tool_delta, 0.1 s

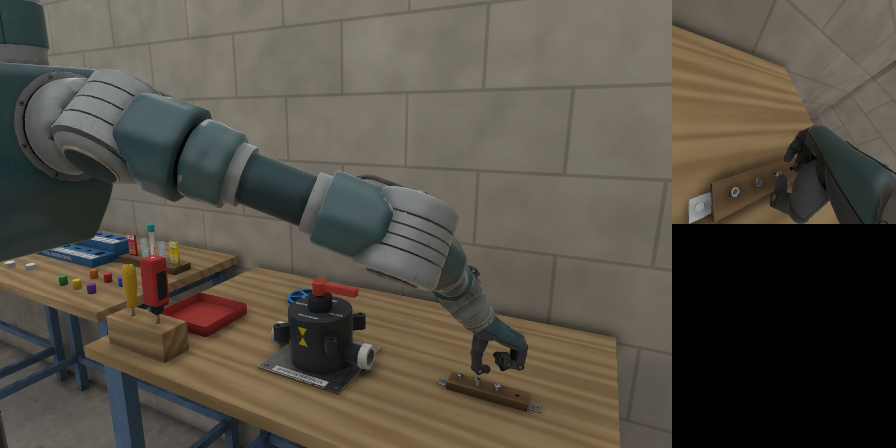R 296 492 781, -1 100 -1, 96 1 27, 10, tips 18 29 107, 18 65 108, 6 43 74, -10 41 65, -22 40 58. Base. Camera 538, 0 24 97, 100 1 0

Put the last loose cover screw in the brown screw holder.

R541481486500498497501t500500500i500499499m500500500r500499500l501499500 B500500500
